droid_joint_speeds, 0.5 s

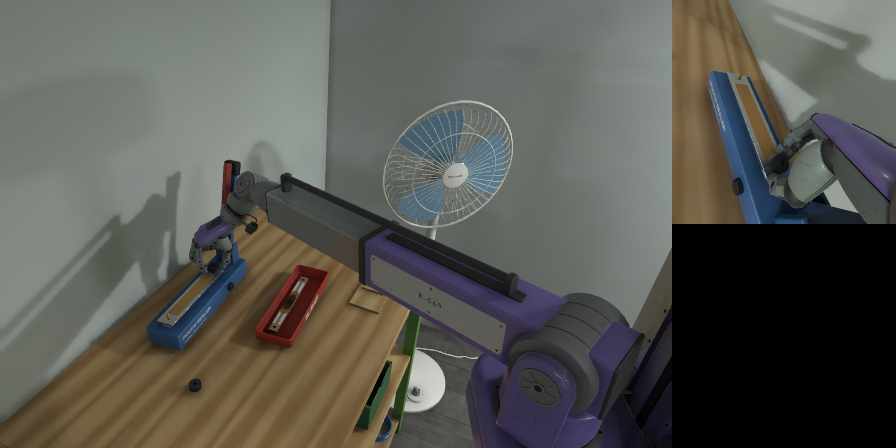R joints 43 86 262 35 -68 -69, 716 -453 80, 0 0 -100, 95 30 0, 30, tips 15 25 122, 24 69 123, 6 70 123, -9 31 78, -18 32 70. Torso joints 646. Base. Camera 385 493 860, 3 -83 -56, -100 -6 4

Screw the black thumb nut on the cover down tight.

[0.00, 0.00, -0.004, -0.01, 0.02, 0.04, 0.78, 0.000, 0.008, 0.000, 0.000, -0.015, -0.001, 0.000, -0.007, 0.000, 0.000, 0.000, 0.000, 0.000, 0.000, 0.000, 0.000, 0.000, 0.000, 0.000]
